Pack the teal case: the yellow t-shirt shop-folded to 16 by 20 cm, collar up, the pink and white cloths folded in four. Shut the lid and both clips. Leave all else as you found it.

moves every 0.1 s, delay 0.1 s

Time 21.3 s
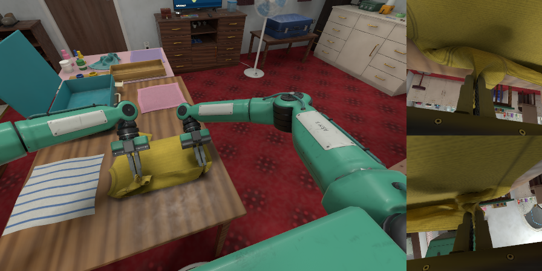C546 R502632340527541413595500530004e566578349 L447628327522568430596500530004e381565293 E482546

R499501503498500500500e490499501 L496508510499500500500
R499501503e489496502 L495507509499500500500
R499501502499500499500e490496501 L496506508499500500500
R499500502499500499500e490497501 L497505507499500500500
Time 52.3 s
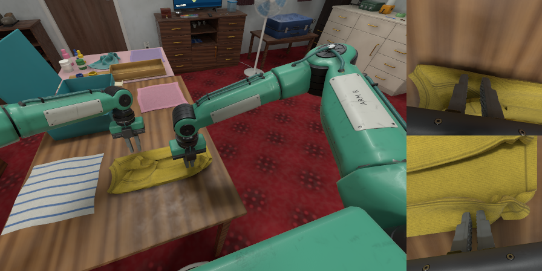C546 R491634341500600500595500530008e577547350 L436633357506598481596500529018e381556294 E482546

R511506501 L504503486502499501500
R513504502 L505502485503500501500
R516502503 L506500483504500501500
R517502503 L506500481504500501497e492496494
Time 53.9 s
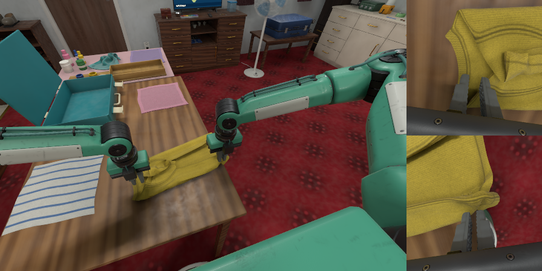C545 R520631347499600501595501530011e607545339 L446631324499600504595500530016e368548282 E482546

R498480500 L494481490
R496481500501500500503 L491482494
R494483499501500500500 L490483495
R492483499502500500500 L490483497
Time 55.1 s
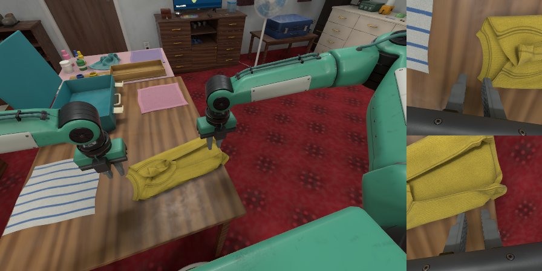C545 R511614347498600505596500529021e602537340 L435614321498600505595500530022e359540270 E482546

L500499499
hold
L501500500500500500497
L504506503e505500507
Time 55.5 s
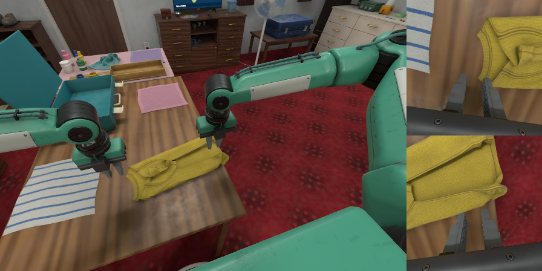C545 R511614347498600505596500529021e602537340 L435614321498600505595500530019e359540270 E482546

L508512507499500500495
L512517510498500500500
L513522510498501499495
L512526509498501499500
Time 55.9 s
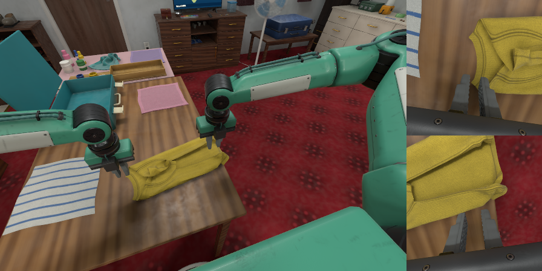C546 R511614347498600505596500530021e602537340 L440621325499600502595500530008e364543277 E482546

L510529507498500499500
L508528504
L505527503e508514510
L503522501500500500500
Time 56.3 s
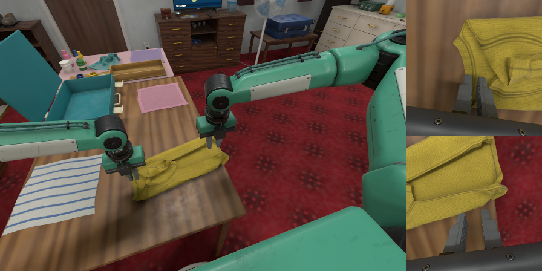C546 R511614347498600505596500530021e602537340 L444634328500600500596500530008e368550282 E482546

L501518500500500500503
L501509499500500499503
L500502499500500500503
L500499499500500500497
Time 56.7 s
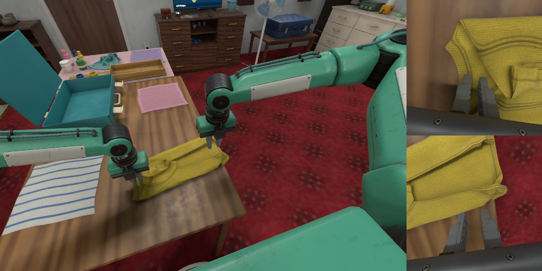C546 R511613347498600505596500530021e602537340 L444638328500600500595500530012e369553283 E482546

L500499499
hold
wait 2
L500500499
hold
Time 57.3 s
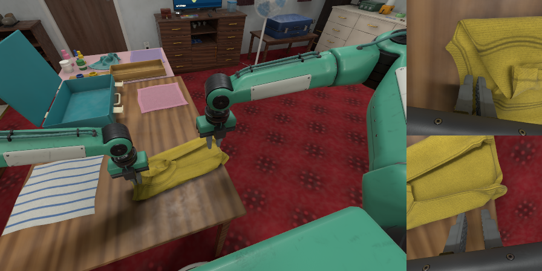C546 R511613347498600505596500530021e602537340 L444639328500600500595500530006e368553283 E482546

L500500499
L500501499
hold
hold
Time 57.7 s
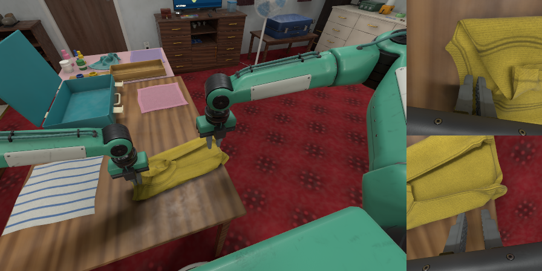C546 R511613347498600505596500530021e602537340 L444639328500600500595500530006e368553283 E482546

L500500499
L500501499
L499501499
L496500500
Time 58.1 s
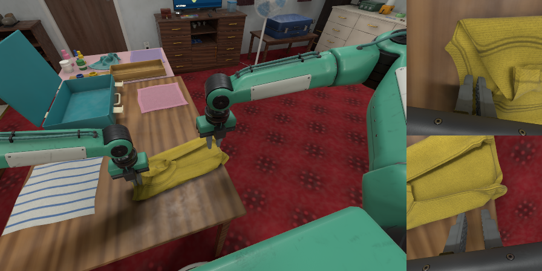C546 R511613347498600505596500530021e602537340 L444640328500600500596500530006e368554283 E482546

L494500500500500500497
L492501499
L491501499500500500507
L489501499
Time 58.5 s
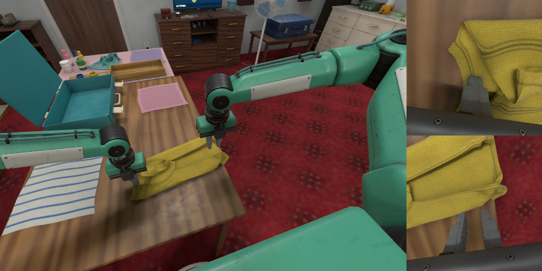C545 R511613347498600505596500530021e602537340 L440640328500600500596500530005e367554281 E482546

L488501499
L487501499
L486501499
L486500499
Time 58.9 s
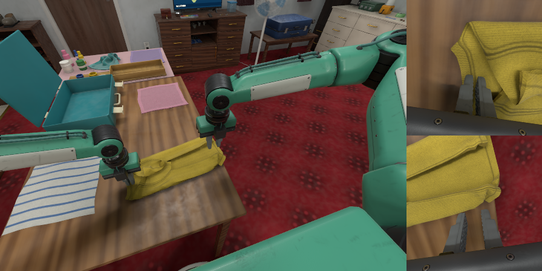C545 R511614347498600505596500530021e602537340 L435640328500600500596500530005e364554278 E482546

L486501500
L486501500
L487500499
L488500499
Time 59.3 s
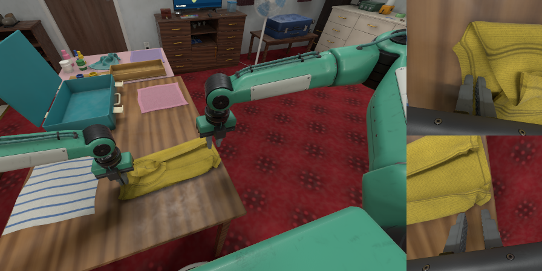C545 R511614347498600505596500530021e602537340 L430640329500600500596500530005e361554274 E482546

L489500499
L490500499
L491500499
L493500499
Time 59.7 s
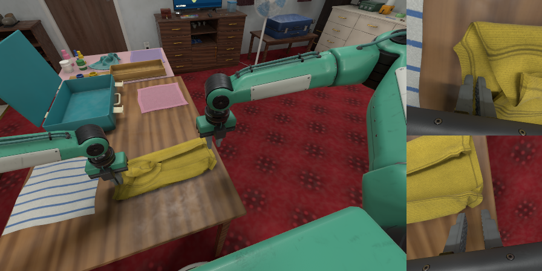C545 R511613347498600505596500530021e602537340 L425640329500600500595500530005e359554272 E482546

L496500499
L498500499
hold
hold
hold
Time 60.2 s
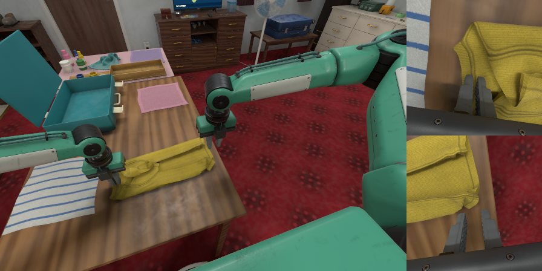C545 R511613347498600505596500530021e602537340 L424640329500600500596500530005e358554271 E482546

L500491499501500500504
L500481499501500500508
L500474499500504500500
L500472499500508500504
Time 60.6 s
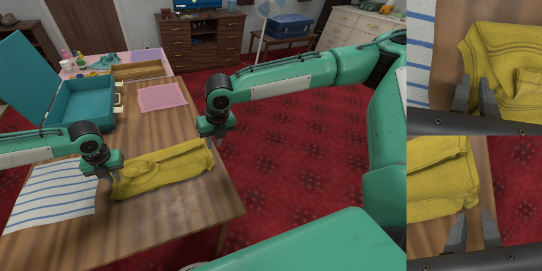C546 R511613347498600505596500530021e602537340 L424634328500600500596500527013e357551269 E482546

L497469500500513500500
L493469500500517500504e497485493
L489470500500519500500e496486491
L487472499500519500503e495488489
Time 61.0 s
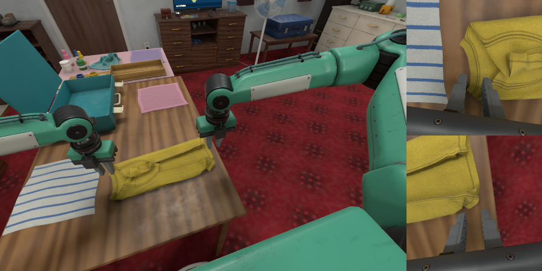C545 R511614347498600505596500530021e602537340 L420619329500600500600500501024e356545266 E482546

L485477499500518500500
L484481499500516500500
L485487499500513500500
L488491500500510500500
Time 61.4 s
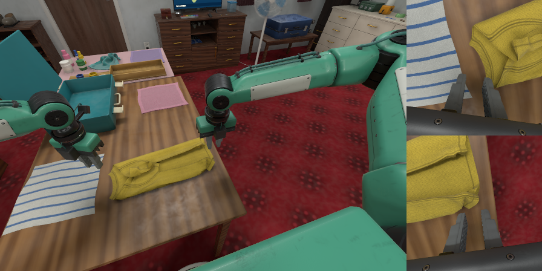C545 R511614347498600505596500530021e602537340 L415613329500600501598500480024e353542260 E482546

L493495499
L498498499500501501503
hold
hold
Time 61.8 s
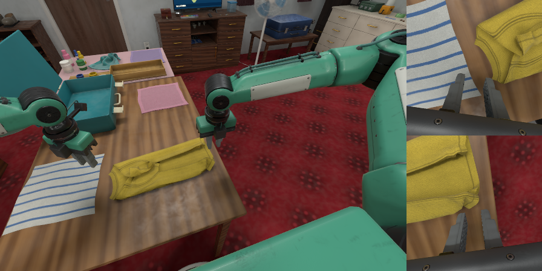C545 R511614347498600505596500530021e602537340 L413612329500600501597501476027e352542259 E482546

hold
hold
B500503500
B499513499
B499527498
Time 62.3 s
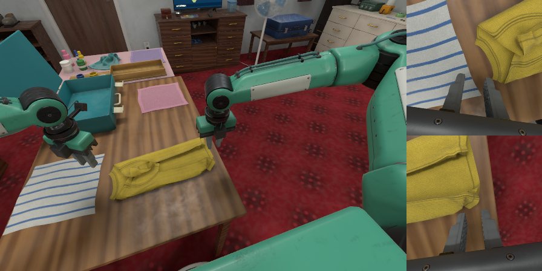C546 R511614347498600505596501530021e601537340 L412611328499600500597501476027e351542259 E482546

B498540497
B498550496
B498557496
B498561496
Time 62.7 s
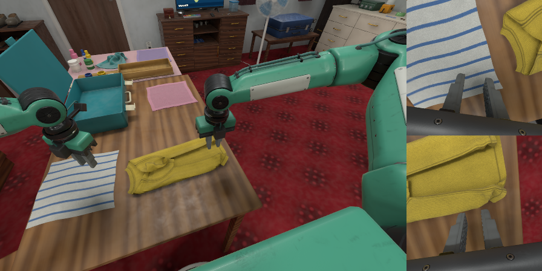C546 R511614347498600505596500530021e605537342 L413612329499600500597501476027e355542260 E482546

B497561496
B498556496
B498550496
B498540497
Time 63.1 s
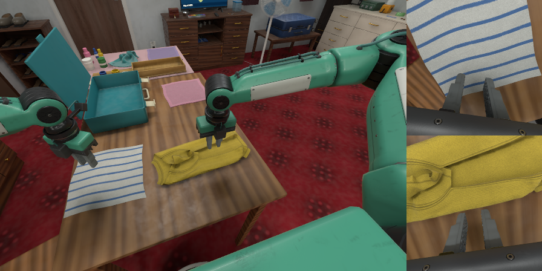C545 R512613347499600505596500530021e603537341 L413612329500600501597500476027e353542260 E482546

B499527498
B500514499
hold
hold
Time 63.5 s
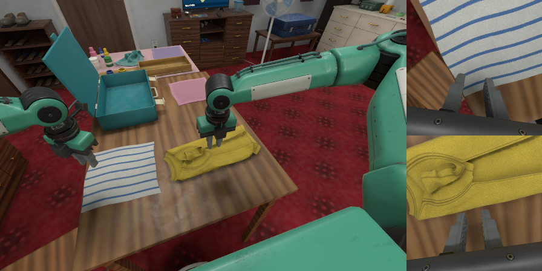C545 R512614347499600505596500529021e603537340 L413612329500600501597500476027e353542260 E482546

hold
hold
hold
hold
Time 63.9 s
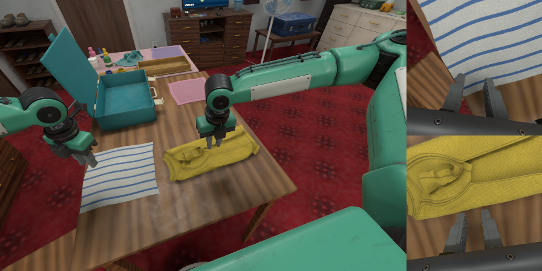C545 R511614347498600505596500530021e602537340 L413612329500600501597501476027e353542259 E482546

hold
R494499501500497500500 L499499501500502500500
R487499502500494500500 L496499503500504500500
R482500502500492500500 L494500505500505500500
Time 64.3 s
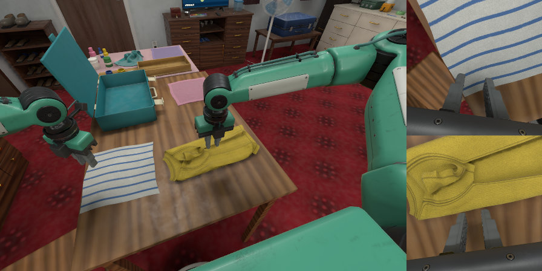C545 R508614348498600505594500534021e599537342 L412612329499600500596501473027e352542259 E482546

R479500503500491500500 L494500506500506500500
R477500504500490499500 L494500507500507500500
R475499505500489499500 L493500507500508500500
R474500505500487500500 L492501508500509500500
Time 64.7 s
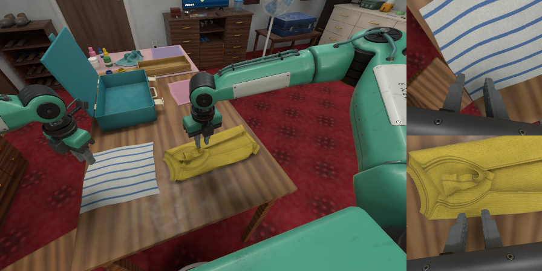C546 R499614350499600504588499547021e589537345 L409612333500600500593500463027e353543260 E482546

R473500505499486500500e472501508 L491501509500509500500
R471501506499485500500e470500507 L491502509500510500500
R470501507500484500503e469503507 L491503509501511500500
R470502507500484500500 L491504509500511500500
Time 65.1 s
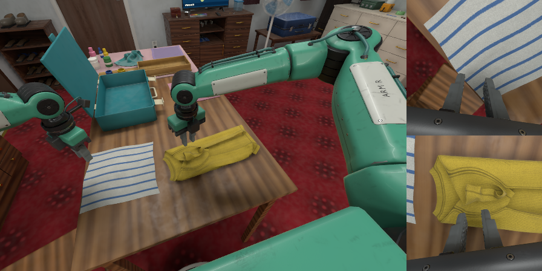C546 R485615354498600503573500568024e577538348 L404614337500600500585500448027e353545261 E482546

R470501507500483500500 L491504510500511500500
R471503507500483499500 L492505510500512500500
R471503508500482499500 L492505510500513500500
R472503508500482500500 L492506510500512500500
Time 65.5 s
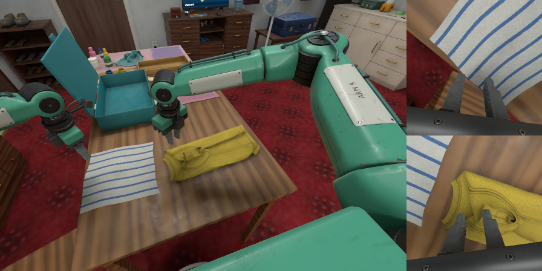C546 R473616357499600502556499583024e564541350 L401616342500600500576500435027e354546262 E482546

R474504508500482500500 L493507510501512500500
R476504508500482500500 L494507510501512500500e504501507
R477505507500482500500 L494507510500512501497e505503509
R478505508500483500500 L494507510500512501500e505505509
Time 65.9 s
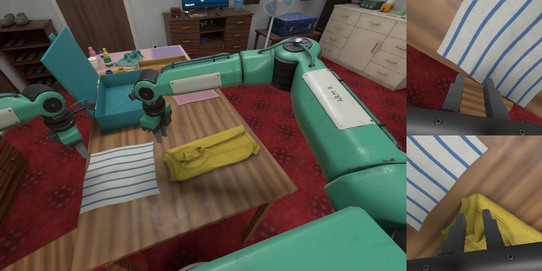C546 R462618361499600501531500595024e553545351 L398619346500600500563500422024e355548265 E482546

R480505508500483500500 L495508509500512500500
R481505508500483499500e476506497 L495508508500511500500
R484505507500484499500 L497508508500511500500
R485507507500485500500 L497509507500510500500
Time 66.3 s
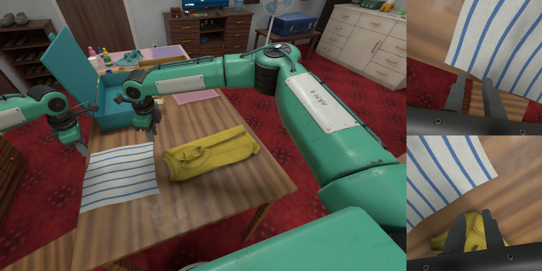C546 R453621365500600500503500600024e543547350 L395623351500600500546500411024e357550267 E482546

R487511507500486501500 L498510507500510500500
R490514506501488501500 L498511506500509500500
R491516505501488500500 L498511505501508500500
R493516505501489500500 L499511504501507500500
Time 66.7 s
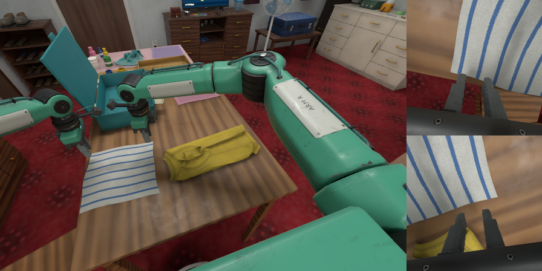C546 R448626368500600500486500599024e537552349 L394628353500600500536500407024e358553269 E482546

R493515503500491500500 L499511503500506500500
R495512503500492501500 L499509503500505501500e505504508
R497510503500493501500 L500507503500505501500e504501505
R499505502 L501504501
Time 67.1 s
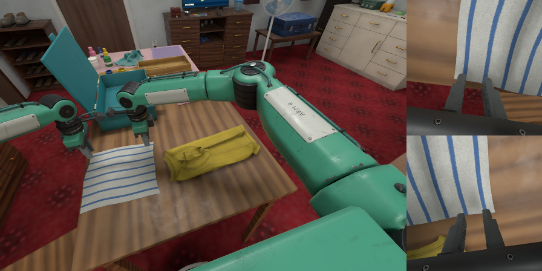C546 R445633370500600500474500597024e534557348 L393633355500600500528500404024e359555271 E482546

hold
hold
R501499498 L501498499
hold
